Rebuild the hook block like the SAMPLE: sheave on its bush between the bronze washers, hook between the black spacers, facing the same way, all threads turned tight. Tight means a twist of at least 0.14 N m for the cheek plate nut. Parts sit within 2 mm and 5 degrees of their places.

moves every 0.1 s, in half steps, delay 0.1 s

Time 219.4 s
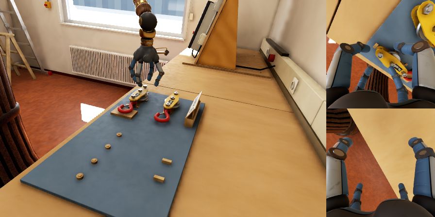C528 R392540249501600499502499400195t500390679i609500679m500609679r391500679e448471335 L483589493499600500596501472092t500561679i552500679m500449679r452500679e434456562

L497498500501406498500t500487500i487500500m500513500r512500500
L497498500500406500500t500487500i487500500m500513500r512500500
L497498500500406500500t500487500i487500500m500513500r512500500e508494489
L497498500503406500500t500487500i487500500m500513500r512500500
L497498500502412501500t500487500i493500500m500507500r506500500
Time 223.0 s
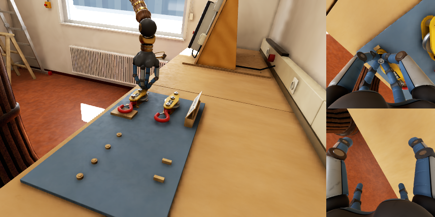C528 R392540249501600499502499400195t500390679i609500679m500609679r391500679e448471335 L483596494500600500597501474014t500518679i517500679m500484679r483499679e435463563

L497498498499594502500
L497498498500596500500
L495498497500596500500
L495496497499596502500m502518490r517503490
L494496498499596502500
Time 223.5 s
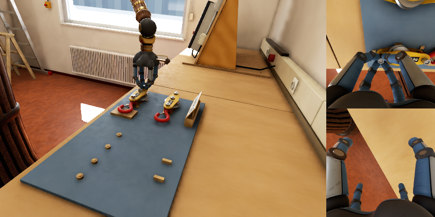C528 R392540249501600499502499400195t500390679i609500679m500609679r391500679e448471335 L483596494500600501539501408014t500517679i517500679m500484679r483499679e435463563

L494498498500594500500
L495498497500594500500
L494496498500596500500
L494496498499596502500m503518489r517504490
L496498499499596502500
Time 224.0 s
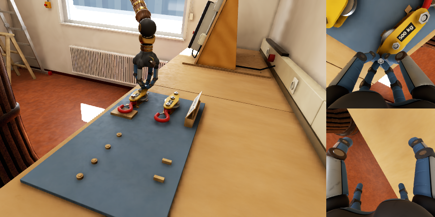C528 R392540249501600499502499400195t500390679i609500679m500609679r391500679e448471335 L483596494500600501450501413014t500517679i517500679m499484679r483499679e435462563

L496498499500596500500
L496496499500596500500
L496496499502594501500
L496496499502592501500
L496496499500590500500
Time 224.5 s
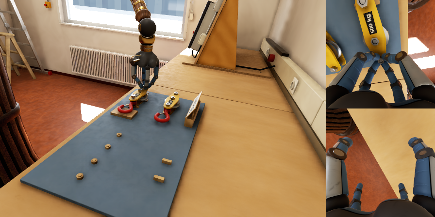C528 R392540249501600499502499400195t500390679i609500679m500609679r391500679e448471335 L483596494500600500401500487014t500517679i517500679m500484679r483499679e436462562

L496496499500590500500
L496496499500576500500r517505490
L496496499500542500500
hold
hold
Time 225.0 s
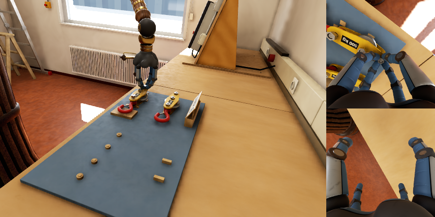C528 R392540249501600499502499400195t500390679i609500679m500609679r391500679e448471335 L483596494501600500416501554014t500518679i517500678m499484679r483500679e436461562

L497496500502494501500t500489494i485499491m504515491r514504492
L497496500502484501500t500495498i494500497m502506497r506502497
L496498499500454500500t500501500i501500500m500499500r499500500e489550526
L496498499500422500500t500501500e477578543
L496498502498408499500t500502500i502499500m499498500r499501500
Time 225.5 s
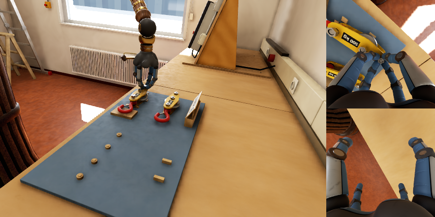C528 R392541249501600499502499400195t500390679i609500679m500609679r391500679e448471335 L483596494500600501408500540016t500519680i517501679m500483679r482499679e435465565

L496498502500406500500t500503499i502499499m499498499r499502499
L498498499500406500500t500505499i504499499m499495499r496502499e500520503
L500500497501408498500i504499499m500495499
L498500499501408498500t500502500m500495500
L497498500500408500500i502500501m501498501
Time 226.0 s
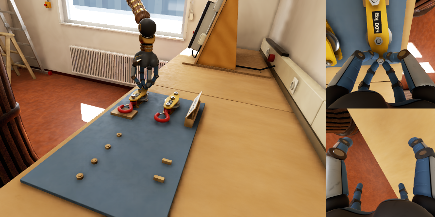C528 R392541249501600499502499400195t500390679i609500679m500609679r391500679e448471335 L483596494500600500411500454026t500523678i522500678m499478678r478500678e432473569

L497498500500408500500
L497498500501408498500
L498498499501410498500
L498498499501410498500e500522503
L497498500501408498500
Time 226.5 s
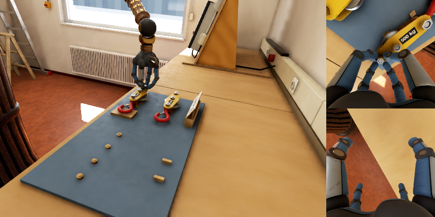C528 R392540249501600499502499400195t500390679i609500679m500609679r391500679e448471335 L483596494499600501479500402028t500524679i524500679m500476679r476500678e431476570

L497500500498408499500
L497500500498408499500
L497498500501408498500
L497498498501408498500
L497498498500408500500
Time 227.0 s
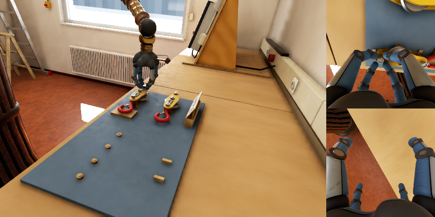C528 R392540249501600499502499400195t500390679i609500679m500609679r391500679e448470335 L483596494500600500563500422028t500524679i524500679m500476679r476500678e429481572

L498498499500408500500
L498498499501408498500
L497498500501410498500
L497498500500410500500
L497500500500408500500
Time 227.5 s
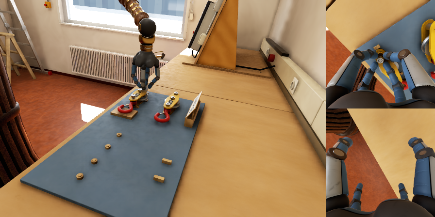C528 R392540249501600499502499400195t500390679i609500679m500609679r391500679e448470335 L483596494500600500600500499028t500524679i524500679m500476679r476500678e428485573

L498500499500408500500
L498498499500410500500
L498498499501436498500
L497498498500474500500
hold
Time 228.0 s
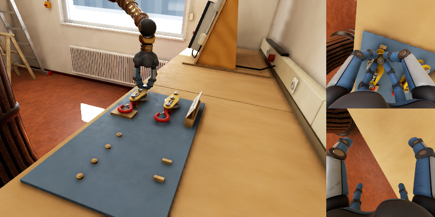C528 R392540249501600499502499400195t500390679i609500679m500609679r391500679e448470335 L483596494500600500570500571028t500524679i524500679m500476679r476500678e426490575

hold
L497500500501502498500i499500500m500502500
L494500501501504498500t500496501i495500500m500506500r504500501
L494500501500506500500
L497500500t500495500i495500500m500506500r505500500
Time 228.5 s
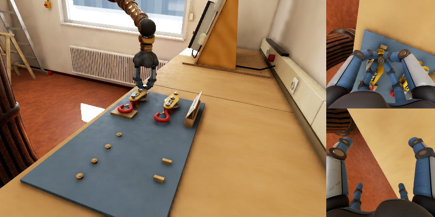C528 R392540249501600499502499400195t500390679i609500679m500609679r391500679e448470335 L482596494500600500570500572026t500523679i523500679m500478679r477500679e426490575

L497500500500504500500t500499500i494500500m500506500r506500500
L498500499500512500500i494500500m500506500r506500500
L497500500500544500500t500498499i498500499m500502499r502500499
L497502500500578500500t500493496i492500495m500507495r507499495
L497502500500592500500t500488494i486501491m501514491r513499491
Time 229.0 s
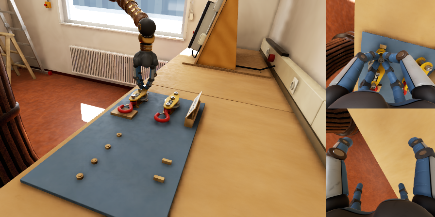C528 R392540249501600499502499400195t500390679i609500679m500609679r391500679e448470335 L482595494500600500581500559018t500521680i518500680m499484680r482501680e426489574

L498500499500594500500t500485492i481501488m501518489r518499489
L498498499500594500500
L497498498498594499500t500487493i482504489r517500491
L497498498498592499500i482508490m501516491
L498498499498592499500i486510492r515501491e507492493
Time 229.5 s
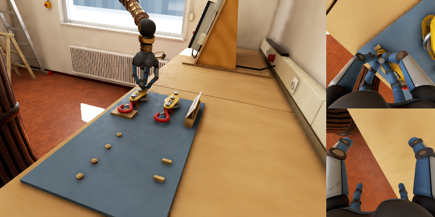C528 R392540249501600499502499400195t500390679i609500679m500609679r391500679e448470335 L482596494500600500597500474014t500520679i515495677m500486678r484499678e428483573

L498498496497594500500
L495498494499594502500t500484492i489508494m501514492r517503491
L489500488499596502500i489500493m501515491r521503489
L483500483499596502500
L477500481499598504500
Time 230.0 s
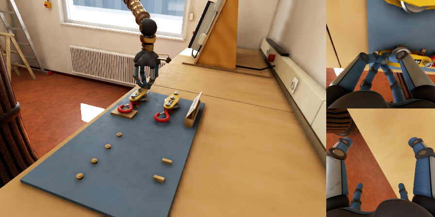C528 R393540250501600499502499400195t500390679i609500679m500609679r391500679e448470335 L485596496502600500543499410011t500522680i506505673m499491675r479490679e429478572

L470500484500598507500r515513492
L466504489500598507500i495496498e510504492
L467504494499596504500e506506495
L476506496499596504500e511504491
L483506496499594504500m499515491
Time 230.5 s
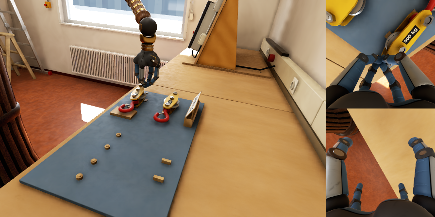C528 R392541249501600499502499400195t500390679i609500679m500609679r391500679e448470335 L484595494502600499456500410004t500511676i506500672m501487677r489496675e430475571

L489506495499594504500
L494506498500592503500t500496497i499500500m498510494r503502499
L497504500500592500500t500502500i507499504m498502499r494502503
L496502502500592500500t500498499i502499502m498507497r500502501
L495500507500592500500t500498501i506499506m499502501r497501504
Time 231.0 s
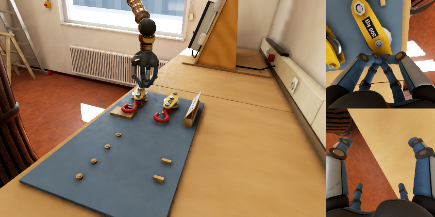C528 R392541249501600499502499400195t500390679i609500679m500609679r391500679e448471335 L483596493500600499402500478008t500515677i506501673m501487677r490499675e432472569

L496500509500592500500t500498501
L501500513503590500500t500496501i502499504m500503501r500499503
L506502519503562500500t500494500i498499502m500505500r503499501
Lt500492499i496500501m503502499r505499500
Lt500491498i495500500r506499499
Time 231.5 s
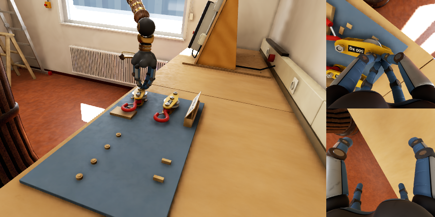C528 R391541248501600500502500400195t500390679i609500679m500609679r391500679e448470335 L481595490499600498415500553011t500516681i511500679m494485681r487501680e433470567

Lt500495497i497500498m506509496r504499498
Lt500491494i491501494m506517492r509500494
Lt500487492i485501490m506524488r515500490
Lt500489493i489501492m504520489r512500492
L504504522504496498500t500500498i500503497m504507494r501500497
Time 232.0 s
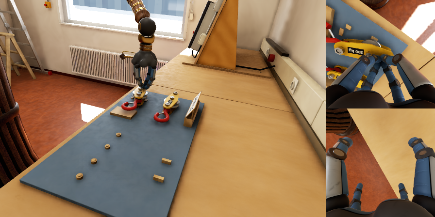C528 R392541248501600500502499400195t500390679i609500679m500609679r391500679e448471336 L481595491498600498416500554005t500510679i507497678m496486681r491500678e433470567

L494504515503472500500t500512501i512503500m503494498r490501500
L490504510503438500500i516504502m503490499r486502501e497516505
L489502509503414500500t500516503m502492499
L489502505500406500500t500520506
L490502503500404500500t500522507i506500502
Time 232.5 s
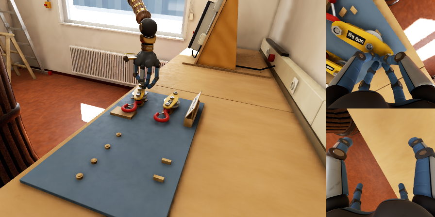C528 R392541249501600499502499400195t500390679i609500679m500609679r391500679e448471335 L483595494499600500401499516012t500510673i519500677m500479679r480500678e432471568

L490504503502404501500t500522507i506499502
L494504505502404501500t500517506i506499502
L497502500500406500500t500503501i502499501m500502500r501502500
L497504498500406500500t500491497i494499498m500507497r507505497
L496504495500404500500t500487496i489500495m500510495r510507496
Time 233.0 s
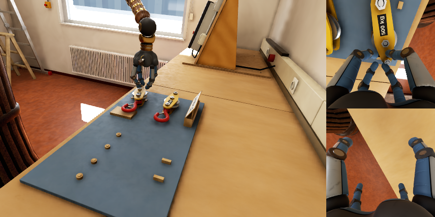C528 R392540249501600499502499400195t500390679i609500679m500609679r391500679e448471335 L482595495499600499426499433036t500533680i525500679m500477679r477493678e430473570

L496504495501404498500t500489496i489500495m500509495r511510495e499524504
L496502492501404498500t500493497i492500496m500507496r509511496
L494500488500404500500t500503503i508500504m500491504r494506503
L495500489500404500500r490507505
L497500493501404498500r488507506
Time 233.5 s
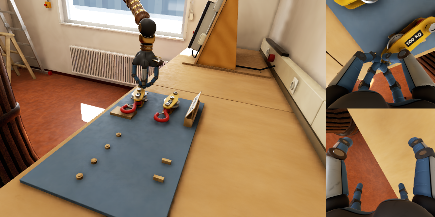C528 R392540249501600499502499400195t500390679i609500679m500609679r391500679e448471335 L482596495499600499505499400014t500520676i514500674m501486674r485491674e429477571

L496500495501404498500r486511507
L496500492498404499500r485516508
L497502490498404499500r483517508
L499504492500404500500r482516507
L500504493501404498500r481516507e503528500
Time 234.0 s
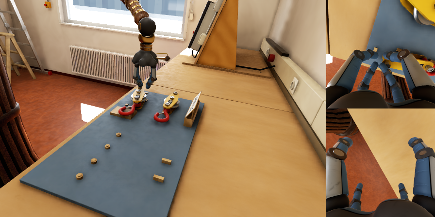C528 R392540249501600499502499400195t500390679i609500679m500609679r391500679e448471335 L482595495500600499581500442028t500524679i523500679m500476679r483492676e428480573

L500506493501404498500r479517508
L499506494501404498500r478514508
L497504498503404500500r488508504
L496500499502406501500r502496500
L496498499500406500500r511489497
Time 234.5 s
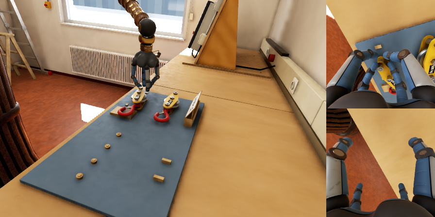C528 R392541249501600499502499400195t500390679i609500679m500609679r391500679e448470335 L483596494500600500596500528028t500524679i523500679m501477679r464512683e427486574

L498498499501418498500r512488496
L500498497501454498500r508493497
hold
Lm493497502
Lm492497502
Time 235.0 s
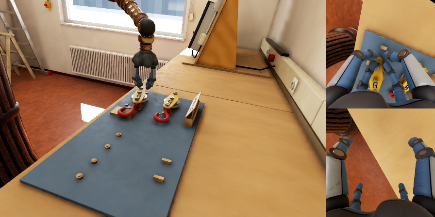C528 R392540249501600499502499400195t500390679i609500679m500609679r391500679e448470335 L482596495500600500566500575026t500524679i523500679m506478678r475500679e426489575

Lm491496502
Lt500502500i502500500m491493503r499500500
L496498502t500507500i508500500m490486503r493500500
L493496507t500513500i513500500m489477502r488500500
L493482507t500516500i517500500m488470501r483500500
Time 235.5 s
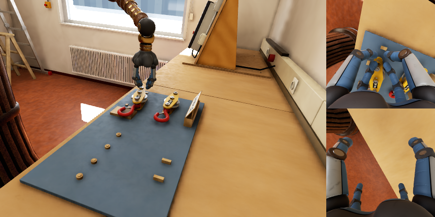C528 R392540249501600499502499400195t500390679i609500679m500609679r391500679e448470335 L482595495500600500567500575033t500528679i527500679m503475678r473500679e425489575

L494466501t500518499i519500500m490466499r481500500
L493458485t500518500i519500500m494468497r481500500
L493462468500504500500t500514500i516500500m503484499r484500500
L491476447500508500500t500509500m507500501
L491490430500510500500m507508502
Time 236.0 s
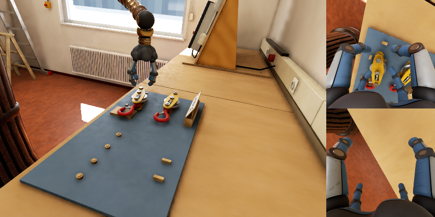C528 R392540249501600499502499400195t500390679i609500679m500609679r391500679e448470335 L480587491500600500568500573099t500554679i552500679m494435677r448500679e425485575

L490496424500510500500m504508501
L490498427500510500500m502505500
L490498442500508500500
L491498457
L493498478500502500500
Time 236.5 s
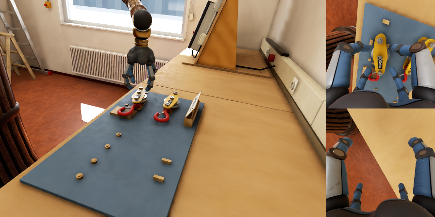C528 R392541249501600499502499400195t500390679i609500679m500609679r391500679e448470335 L478587473500600501574499567092t500556679i555500679m500444679r444500679e437485565

hold
hold
hold
hold
L497510500496500495500
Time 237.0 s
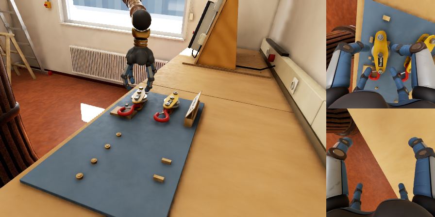C528 R392540249501600499502499400195t500390679i609500679m500609679r391500679e448470335 L478587471500600501574500567092t500556679i556500679m500444679r444500679e439486563

L494522501494500491500
L494532505492500490500
L495534504494500491500
L496534502496500495500
L500528500
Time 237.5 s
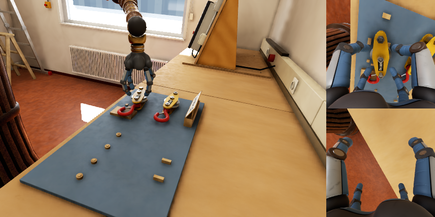C528 R392540249501600499502499400195t500390679i609500679m500609679r391500679e448470335 L477594471507600496574498567092t500556679i556500679m500444679r444500679e435491566

L500520500
L498514499
L498508499
hold
hold
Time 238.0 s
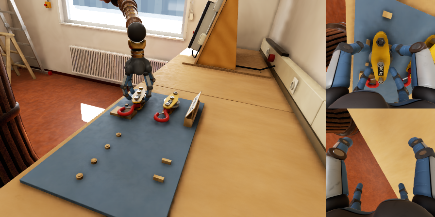C528 R392541249501600499502499400195t500390679i609500679m500609679r391500679e448470335 L478599471507600495574498567092t500556679i556500679m500444679r444500679e435495566

hold
Lt500497500i497500500m500503500r503500500
Lt500495500i495500500m500505500r505500500
Lr505500500
Lt500495500i495500500m500505500r505500500
Lt500495500i495500500m500505500r505500500
Lt500495500m500505500r505500500
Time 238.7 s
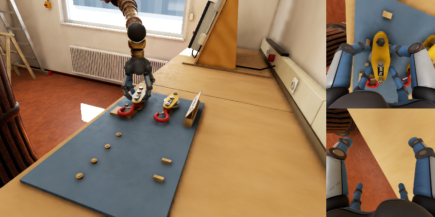C528 R392541249501600499502499400195t500390679i609500679m500609679r391500679e448470335 L478599471507600495574498567082t500551679i551500679m500449679r449500679e435495566

Lt500495500i495500500m500505500r505500500
Lt500495500i495500500m500501500r500500499
Lt500499500m500499500
Lt500493497i489500496m500512496r513500496
Lt500485494i478500491m500525491r526499491
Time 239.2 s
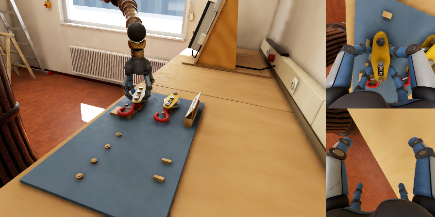C528 R392541249501600499502499400195t500390679i609500679m500609679r391500679e448470335 L478599471507600495574498567074t500545679i546500679m500452679r452500679e435495566

Lt500477490i469500485m499534485r534499486
Li471502487m497530487r531497487
Li473505488m493527488r527493488
Li474508489m490526489r525491489
Li474510489r525490489
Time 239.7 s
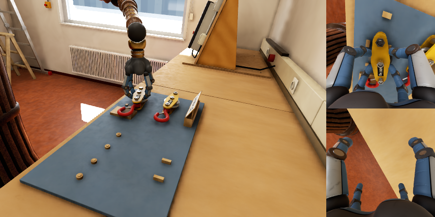C528 R392540249501600499502499400195t500390679i609500679m500609679r391500679e448470335 L478599471507600495574498567064t500542678i541495676m506459677r459506677e435495566

Li474511489m489526489r525489489
hold
L497492500i474512489m488526489r525487489
L497488500i475513489m487526489
L498486499502498501500i474514489r526486489
L498488499502498504500i474515488m486527488r526485488
L498488499504500505500i474516488
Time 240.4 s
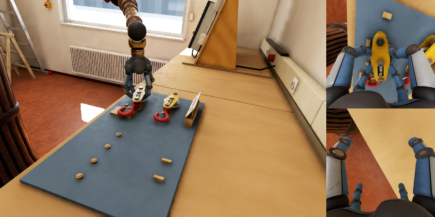C528 R392540249501600499502499400195t500390679i609500679m500609679r391500679e448470335 L478598471506600496574498567064t500542678i541496677m505458677r459505677e435494566

L498486499504500505500
L497484498502500504500i475518488m485527488r527483488
L496482499502502504500
L497482500502502504500i475519488m484527487r527482487
L497484500502500504500
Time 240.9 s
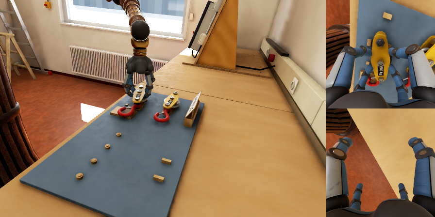C528 R392540249501600499502499400195t500390679i609500679m500609679r391500679e448470335 L478597471502600498574500567064t500542678i541496677m504458678r458505678e438493564

L496486499i475520488r528481486
hold
Lm483527487r528479486
hold
L496478499
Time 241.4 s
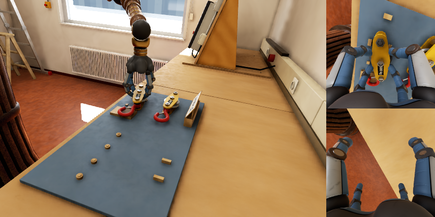C528 R392540249501600499502499400195t500390679i609500679m500609679r391500679e448470335 L478596472500600499574500567065t500542678i541497677m504458678r458504678e439492563

L497478500
L498482503496500502500t500481492i472502487m497527488r529497487
L499488502493500503500
L495504504493502503500t500497501i495489500m508506499r514507495
L497506508496504502500i501497504m502500503r509502497
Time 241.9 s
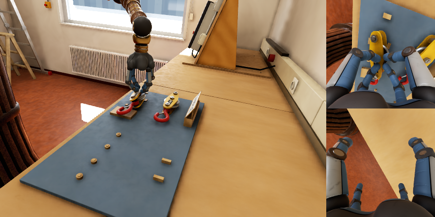C528 R392541249501600499502499400195t500390679i609500679m500609679r391500679e448470335 L478593471500600496574503567020t500523670i515501665m499484666r477500671e437491565

Lt500498502i502499505m500500503r510499497
Lt500495500i500499504m502503501r513499495
L497498500500500500500i500499503m502504500r513499494
Lt500498501i504499505m502500502r509499496
Lt500502503i506499505m501495504r504499499
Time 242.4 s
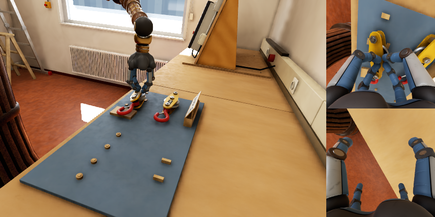C528 R392541249501600499502499400195t500390679i609500679m500609679r391500679e448470335 L479593472499600495575504566013t500519671i511501668m499487669r479501674e437491565

Lt500506505i511498508m501490507r498499502
Lt500506504i513498508m501490506r497499502
Lt500503502i511498507m502493505r500499501
Lt500499500i505497503m502497502r502499499
Lt500497500i498498500m504500501r504500499
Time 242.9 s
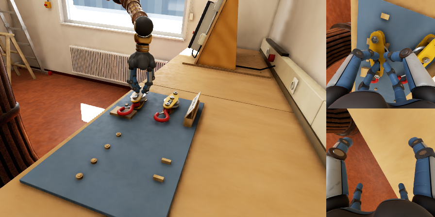C528 R392541249501600499502499400195t500390679i609500679m500609679r391500679e448470335 L479593472499600495575504566026t500524676i522501675m498478675r477500676e437491565

Lt500496499i496499499m501504499r505500498
Lt500504503i506500504m500494504r494500504
Lt500500503i503500504m500497504r497500504
Li502500504m500493504r498500504
Lt500496500i497500501r503500501
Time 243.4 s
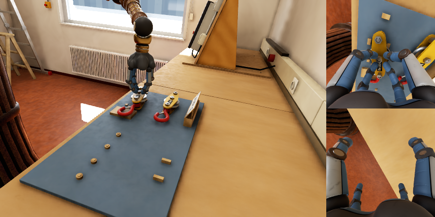C528 R392541249501600499502499400195t500390679i609500679m500609679r391500679e448470335 L479593472499600495575504566029t500524679i524500679m500475678r476500678e436491565

Lt500494500i495500500r505500500
Li494500500r505500500
Lt500495500i494500500r505500500
Lt500495500i500500499r505500500
Lt500495500r506500500
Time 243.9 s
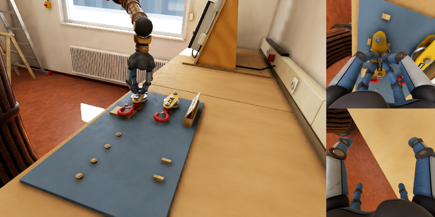C528 R392540249501600499502499400195t500390679i609500679m500609679r391500679e448470335 L478593472499600495575504566024t500516679i520500680m500473679r483500679e436491565

Lt500497500r506500500
Lt500497498i496500498m500504498r504500498
Lt500495497i491500497m500507497r507500496
L494490501501500498500t500499499i497500499m500502499r501500498
L493484500500500497500t500501501i501500500m500497501r498500500
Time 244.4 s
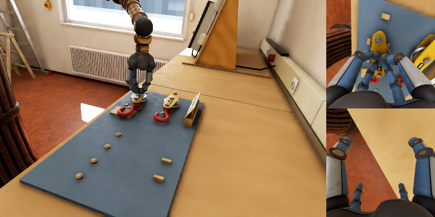C528 R392541249501600499502499400195t500390679i609500679m500609679r391500679e448470335 L479593472499600495575504566017t500513679i521500679m500477677r486500679e437491565

L490486500499500494500t500503501i503500500m500494502r497500501
L487494501501498491500t500504501i505500501m500494502r496500501
L487498501501498491500t500510500i507500500m500492501r490500500
L489500502500498493500t500514500i511500500m500488500r486500500
L493500503499500494500t500516500i515500500m500485500r483500500
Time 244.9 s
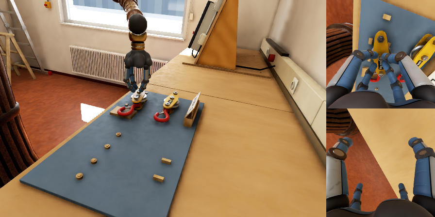C528 R392540249501600499502499400195t500390679i609500679m500609679r391500679e448470335 L477591472505600496574499567031t500520679i525500679m500469679r480500679e435490567

Lt500518500i518500500m500482500r482500500
L497498500500500500500t500518499i519500500m500481500r481500500
Lt500518499i520500500m500481500r481500500
L498498499t500517500i518500500m500483500r482500500
Lt500511500i511500500m500490500
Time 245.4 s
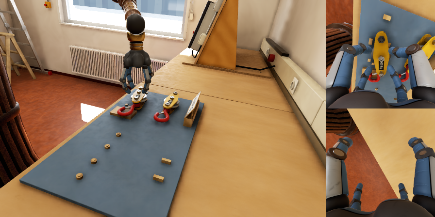C528 R392541249501600499502499400195t500390679i609500679m500609679r391500679e448470335 L476591472507600496574498567084t500547679i551500679m500443679r454500679e434490568

Li504500500m500496500
Li499500500m500501500
Li498500500m500503500
Lm500505500
Lm500505500
Lm500505500
